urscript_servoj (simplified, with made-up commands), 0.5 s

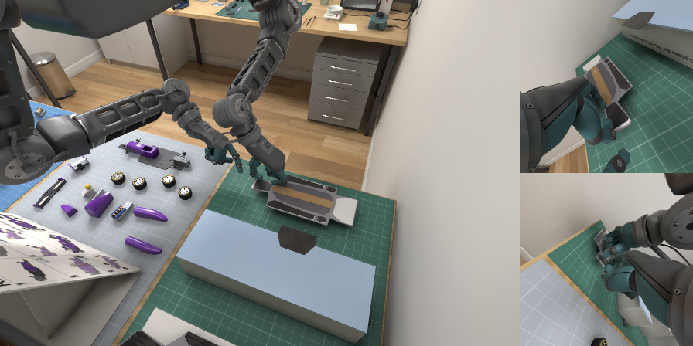R joints -24 13 -71 102 -71 -90 67, 149 -24 909, 18 -42 -89, 98 5 18, 0, tips 33 78 95, 29 110 121, 6 40 64, -10 38 58. L joints 29 26 -97 107 -8 -82 97, 283 7 880, -6 0 -100, -100 1 6, 13, tips 18 -28 106, 17 -69 109, 6 -44 74, -10 -40 66. Torso joints 731. Base. Camera 468 -461 1470, -27 62 -74, 92 38 -2
right: servoj([-0.4150, 0.2325, -1.2433, 1.7874, -1.2386, -1.5685, 1.1758])
right: rq_move(255)
right: set_thumb([0.033, 0.078, 0.095])
right: set_index([0.029, 0.110, 0.121])
right: set_middle([0.006, 0.040, 0.064])
right: set_ring([-0.010, 0.038, 0.058])
left: servoj([0.5132, 0.4486, -1.7008, 1.8631, -0.1332, -1.4261, 1.6978])
left: rq_move(220)
left: set_thumb([0.018, -0.028, 0.106])
left: set_index([0.017, -0.069, 0.109])
left: set_middle([0.006, -0.044, 0.074])
left: set_ring([-0.010, -0.040, 0.066])
set_torso([0.731])
set_base([0.000, 0.000, 0.0000])

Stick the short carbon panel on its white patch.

right: set_thumb([0.033, 0.078, 0.094])
right: set_index([0.028, 0.109, 0.121])
left: servoj([0.5105, 0.4495, -1.7037, 1.8684, -0.1355, -1.4295, 1.6987])
left: rq_move(227)
left: set_index([0.017, -0.065, 0.108])
set_base([0.000, 0.000, 0.0001])
